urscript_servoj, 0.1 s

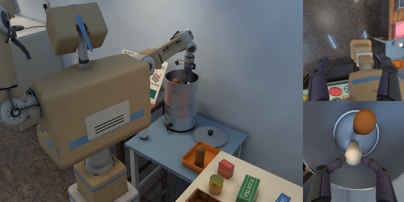R joints -10 100 -18 50 -72 27 120, 165 -750 324, 0 0 -100, 40 -92 0, 35, tips 0 -26 146, 0 26 146. L joints 162 -5 -147 75 -57 82 -114, 378 156 660, 0 0 -100, 0 -100 0, 126, tips 0 75 146, 0 -74 147. Torso joints 494. Base. Camera -886 450 1145, 65 -56 -51, -65 -76 0
servoj([-0.1826, 1.7498, -0.3151, 0.8694, -1.2649, 0.4702, 2.0943]) # right
rq_move(183) # right
set_thumb([0.000, -0.026, 0.146]) # right
set_index([0.000, 0.026, 0.146]) # right
servoj([2.8225, -0.0905, -2.5597, 1.3089, -0.9923, 1.4352, -1.9824]) # left
rq_move(0) # left
set_thumb([0.000, 0.075, 0.146]) # left
set_index([0.000, -0.074, 0.147]) # left
set_torso([0.494])
set_base([0.000, 0.000, 0.0000])

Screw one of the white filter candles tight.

servoj([-0.1952, 1.7551, -0.3143, 0.8737, -1.2573, 0.4803, 2.0766]) # right
rq_move(214) # right
set_thumb([0.000, 0.003, 0.134]) # right
set_index([0.000, -0.014, 0.127]) # right
servoj([2.8217, -0.0929, -2.5617, 1.3060, -0.9912, 1.4375, -1.9827]) # left
set_base([0.000, 0.000, 0.0001])
